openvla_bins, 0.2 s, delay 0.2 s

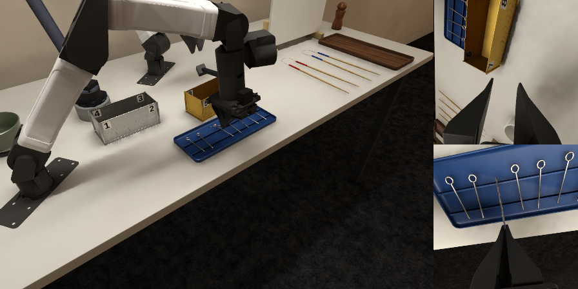R 16 -53 720, 10 81 58, 75 -44 49, 2. L -66 -297 891, 35 87 35, -66 -3 75, 35. Camera 489, 0 -77 -64

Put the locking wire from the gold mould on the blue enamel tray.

129 138 134 131 128 130 3 128 128 128 128 128 128 120
